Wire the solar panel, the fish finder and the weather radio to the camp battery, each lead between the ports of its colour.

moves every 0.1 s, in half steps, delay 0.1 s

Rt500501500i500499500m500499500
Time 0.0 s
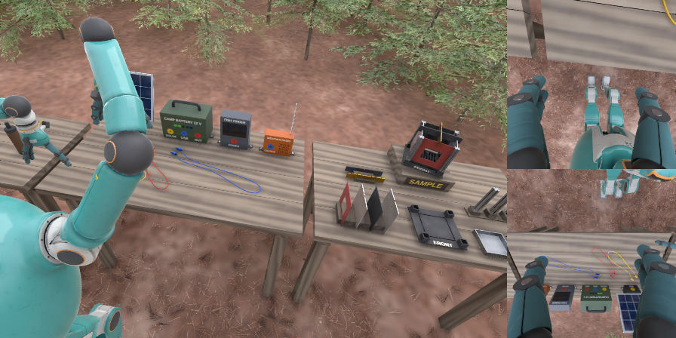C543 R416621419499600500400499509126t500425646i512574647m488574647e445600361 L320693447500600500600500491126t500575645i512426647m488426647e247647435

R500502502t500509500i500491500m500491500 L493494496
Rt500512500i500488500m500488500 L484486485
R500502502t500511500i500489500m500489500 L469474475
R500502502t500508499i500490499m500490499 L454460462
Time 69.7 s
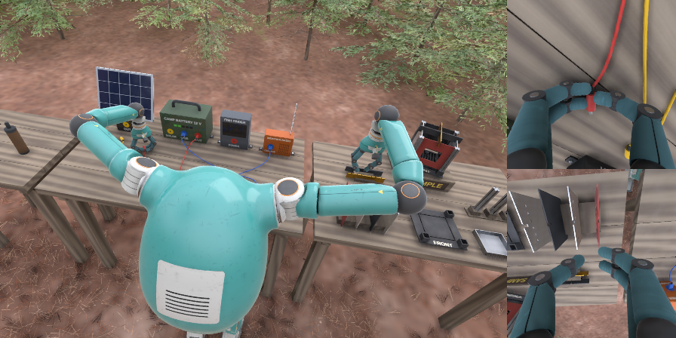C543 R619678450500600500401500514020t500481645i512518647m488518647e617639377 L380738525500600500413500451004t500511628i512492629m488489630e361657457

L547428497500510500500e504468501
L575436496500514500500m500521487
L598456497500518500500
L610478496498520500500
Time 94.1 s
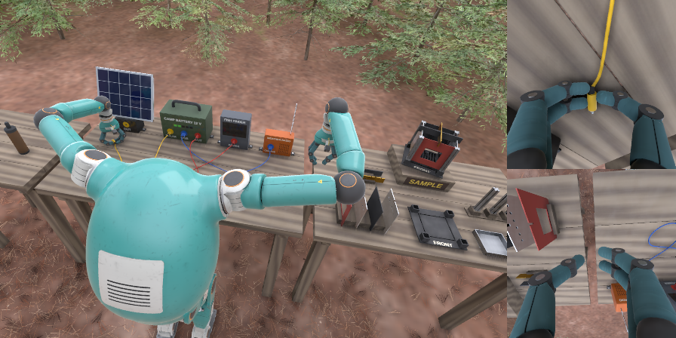C543 R578678456500600500401500513020t500481645i512518647m488518647e577639383 L338740537500600500421500438008t500514630i512490631m488488631e324660466

Lt500487491i500511493m500512493
Lt500478485i500517489m500519489
Lt500477483i500518487m500520487
Li500518488
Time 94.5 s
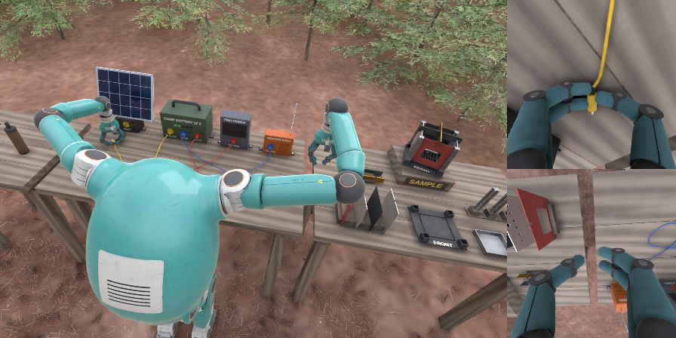C543 R578678456500600500401500513020t500481645i512518647m488518647e577639383 L338741537500600500421500438005t500513628i512492630m488490630e324660466

hold
hold
L502482500i500519488m500520488
L502462501500504500500
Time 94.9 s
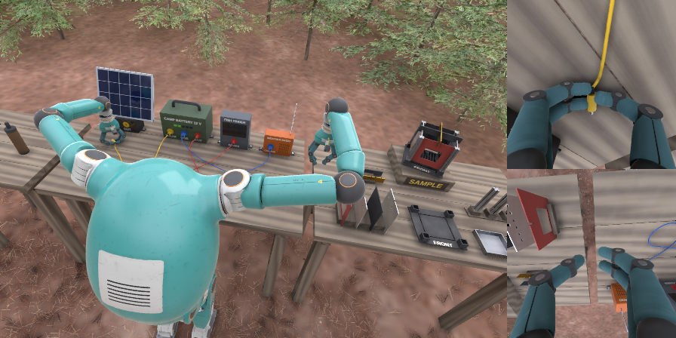C543 R578678456500600500401500513020t500481645i512518647m488518647e577639383 L338741537500600500421500438004t500512628i512492630m488490630e324660466

L503436503500514500500
L505422503500530500500
L512428507500552500500t500478483i500519487m500521486
L517450510500572500500e510478508
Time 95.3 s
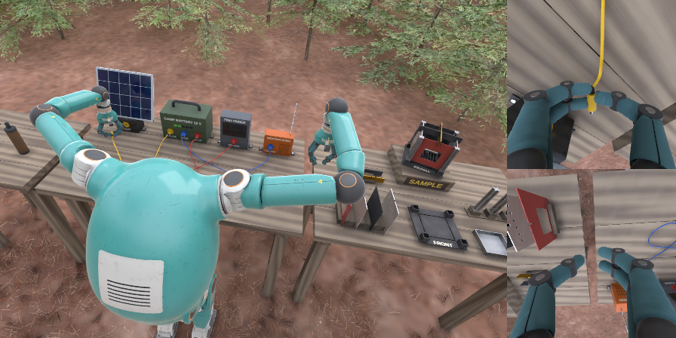C543 R578678456500600500401500513020t500481645i512518647m488518647e577639383 L339728537500600501415500448004t500512628i512492630m488490630e323656465

L518474514500580500500e511492510
L517494519500578500500e514504513
L514524525500560500500e521518526
L509534537502536500500
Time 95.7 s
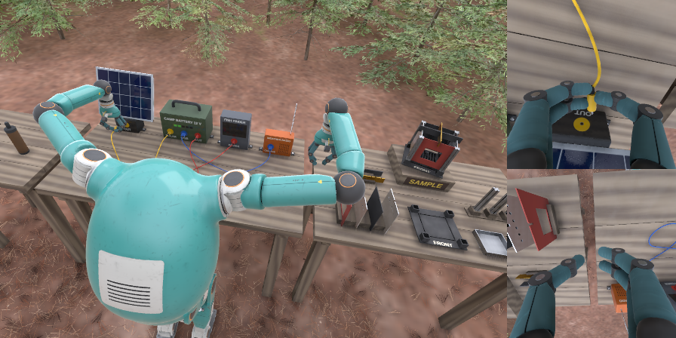C543 R578678456500600500401500513020t500481645i512518647m488518647e577640383 L343722541500600501400500507004t500512628i512492630m488490630e326654467

L507544527500518500500
L503526520
L501516512
L501510506
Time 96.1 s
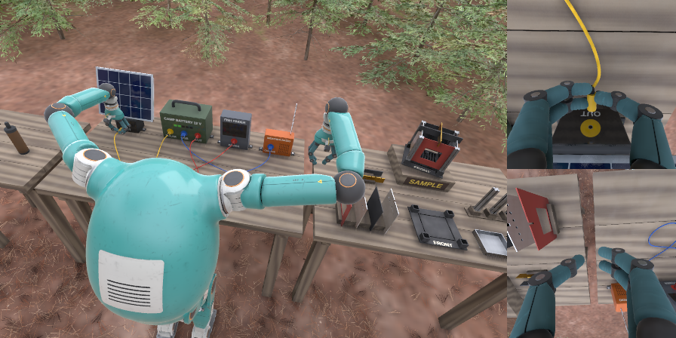C543 R578678456500600500401500513020t500481645i512518647m488518647e577639383 L344729547500600501402500519004t500512628i512492630m488490630e331658473

hold
hold
L498500500
hold
hold
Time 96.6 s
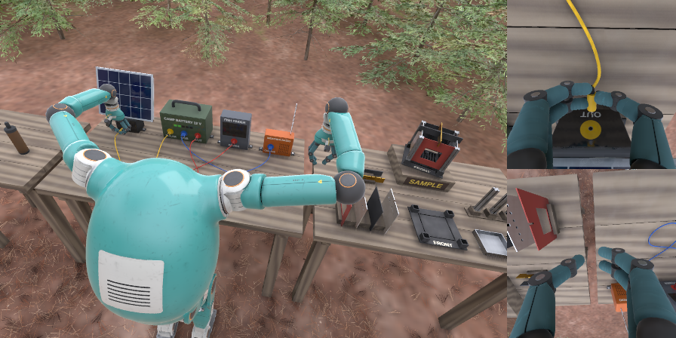C543 R578678456500600500401500513020t500481645i512518647m488518647e577639383 L344730547500600501402500519004t500512628i512492630m488490630e331659473

hold
L504500517498498500500
L508500531496498501500
L510500535496498501500
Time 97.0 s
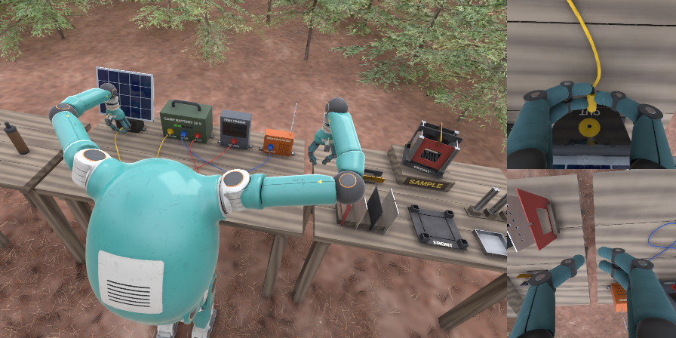C543 R578678456500600500401500513020t500481645i512518647m488518647e577639383 L344730550500600500402500518004t500512628i512492630m488490630e333660475

L508498531
L504498524
L502498516504500499500
L501500514508500500500
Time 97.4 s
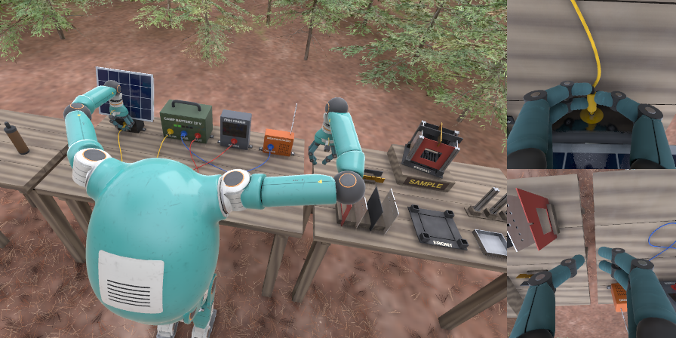C543 R578678456500600500401500513020t500481645i512518647m488518647e577639383 L346730555500600499401500517003t500512628i512493630m488490630e342662481

L501498514512500499500
L502496516514500497500
L503492520512500497500
L504490524508500498500
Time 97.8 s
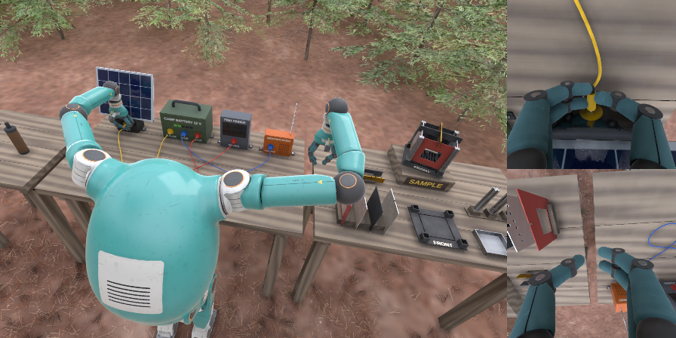C543 R578678456500600500401500513020t500481645i512518647m488518647e577639383 L346730556501600506401500517003t500512628i512493629m488489631e339662479

L504490526
hold
hold
L504494517
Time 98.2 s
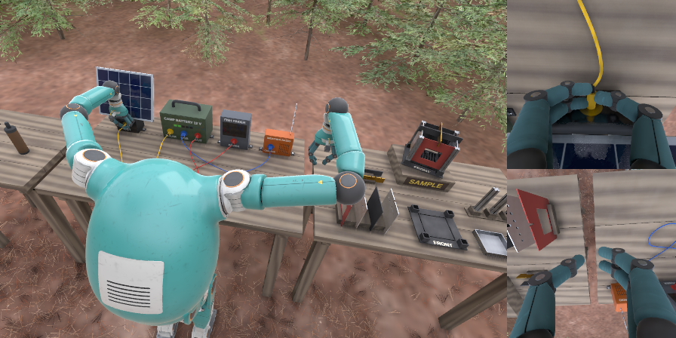C543 R578678456500600500401500513020t500481645i512518647m488518647e577639383 L346729558501600507401500517003t500512629i512493629m488489631e340662480

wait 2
L503496512
L504498507
L503498503
L502500500t500478482i500519488
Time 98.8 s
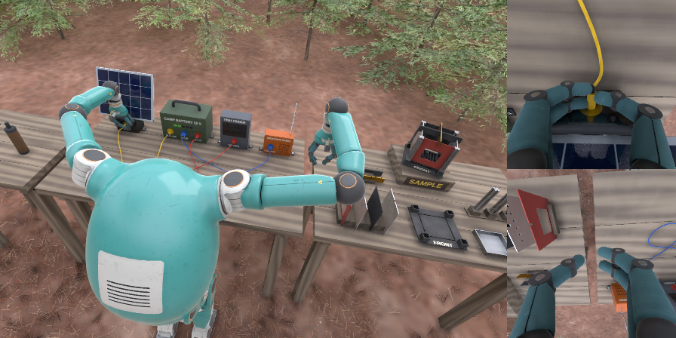C543 R578678456500600500401500513020t500481645i512518647m488518647e577639383 L346729558501600508401500517003t500512629i512493629m488490631e339662479

L502500500t500484488i500512492m500515490
Lt500498497i500498498m500501496
Lt500508500i500488501m500492499
Lt500510501i500487502m500490500
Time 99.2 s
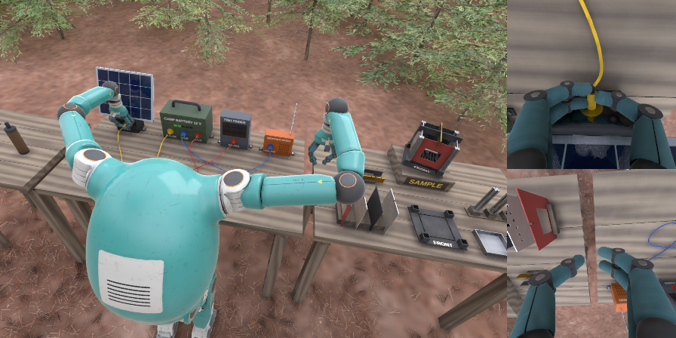C543 R578678456500600500401500513020t500481645i512518647m488518647e577639383 L346729558501600509401500517004t500512629i512492629m488489631e338661479

Lt500510502i500488502m500490501
Lt500505501i500495501m500495501
Lt500501500m500499500
Lt500499500
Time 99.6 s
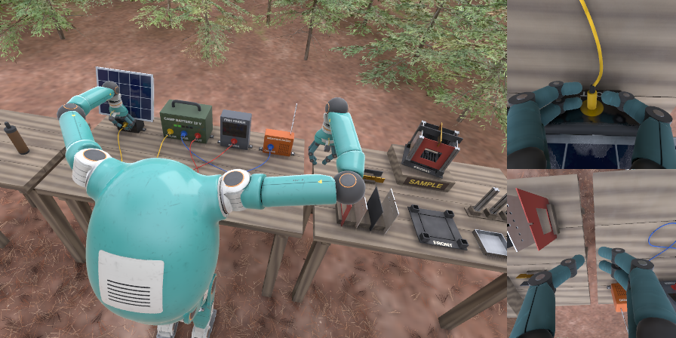C543 R578678456500600500401500513020t500481645i512518647m488518647e577639383 L346729558502600509401500517026t500522630i512479631m488479631e338661479

Li500501500
Lt500499500
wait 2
L499486496
L499470488
L497458470496500501500
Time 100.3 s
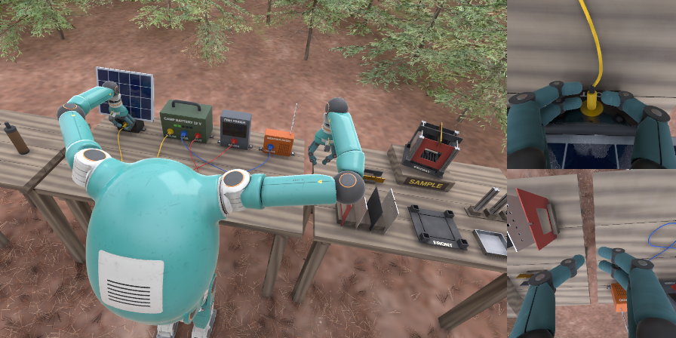C543 R578678456500600500401500513020t500481645i512518647m488518647e577639383 L346728557502600509401500517024t500521630i512480631m488480631e337661478

L492454450490500502500t500504500i500495500m500496500
L489452429488500503500t500512501i500487501m500487501
L488452416488500501500t500515507i500479512m500480512
L488454416492500500500t500522514i500476515m500476515
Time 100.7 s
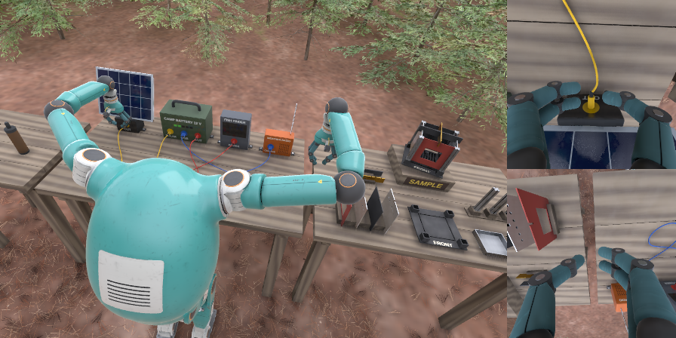C543 R578678456500600500401500513020t500481645i512518647m488518647e577639383 L344719547500600504401499517032t500525630i512476631m488476631e330654471

L490458426t500526514i500477512m500477512
L493468446t500529508i500475505m500475505
L496480466t500529503i500477503m500477503
L498490484m500483501
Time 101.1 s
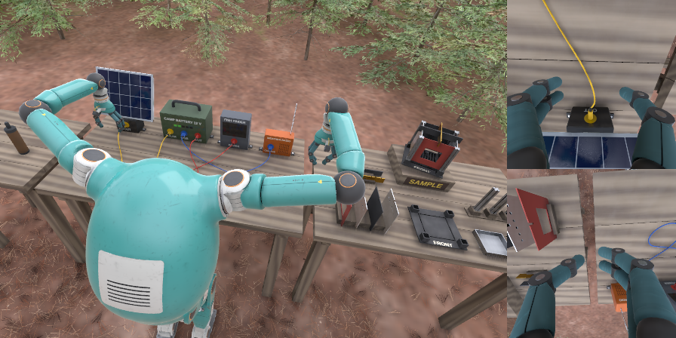C543 R578678456500600500401500513020t500481645i512518647m488518647e577639383 L342710531500600501401500517092t500555645i512446646m488446646e320648459

Li500489500m500489500
L500500500i500495499
hold
hold
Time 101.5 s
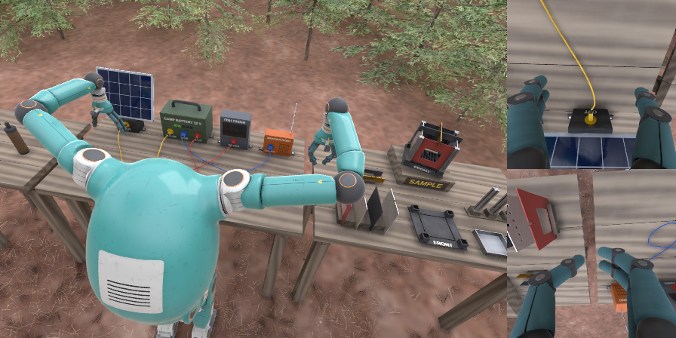C543 R578678456500600500401500513020t500481645i512518647m488518647e577639383 L342708529500600500401500517126t500575646i512427647m488427647e319647457

hold
hold
hold
hold
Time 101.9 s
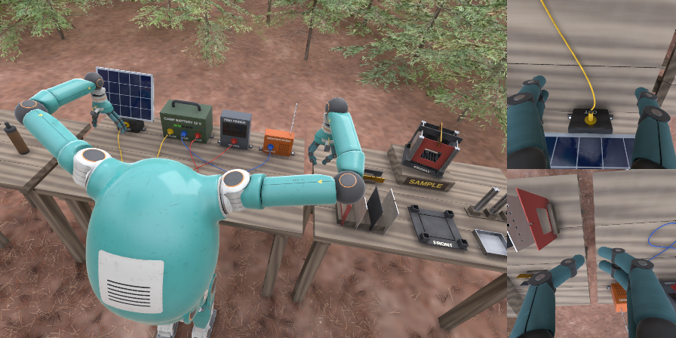C543 R578678456500600500401500513020t500481645i512518647m488518647e577639383 L342708529500600500401500517126t500575646i512426647m488426647e319647458

hold
hold
hold
hold
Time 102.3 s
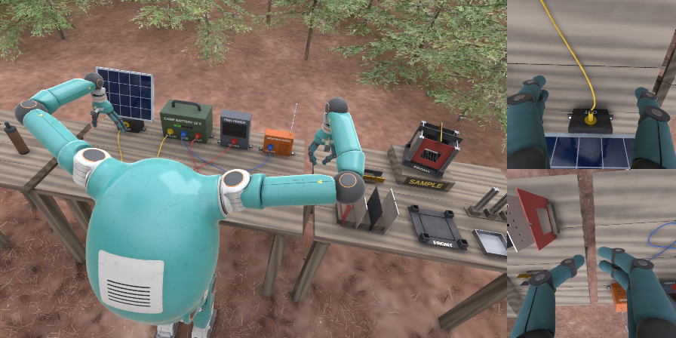C543 R578678456500600500401500513020t500481645i512518647m488518647e577639383 L342708529500600500401500517126t500575646i512426647m488426647e319647458

done
